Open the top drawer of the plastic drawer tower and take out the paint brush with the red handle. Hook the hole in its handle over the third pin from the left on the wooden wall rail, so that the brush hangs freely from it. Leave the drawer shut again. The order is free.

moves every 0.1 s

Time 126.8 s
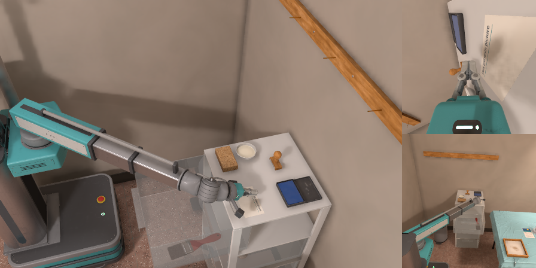C547 R553800460588542525460591488000e488779459

R500508501498501506500
R501511501498501507500
R501512501498500508500
R501510500498500507500
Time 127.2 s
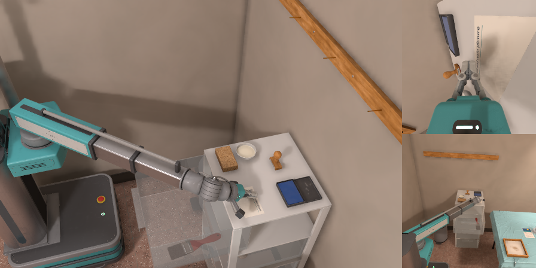C547 R553804460583551523451586486000e490779460

R500505500499500504500
R500502501
hold
hold
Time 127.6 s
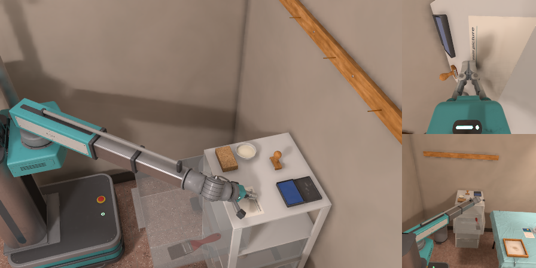C547 R553806460581554522448584486000e491779460

R500500500
hold
R500501500500500501500
R500502500500500502500
hold
R500502500
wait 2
R499502500
R498502499
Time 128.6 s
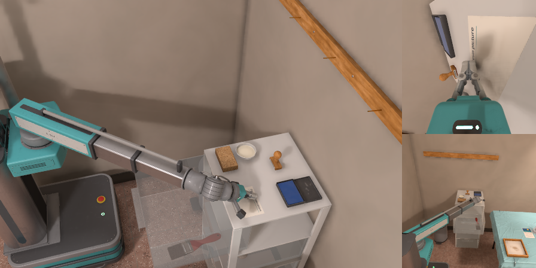C547 R553806460581555522447584486000e491779460

R495502498
R491502497
R486502496
R483502495
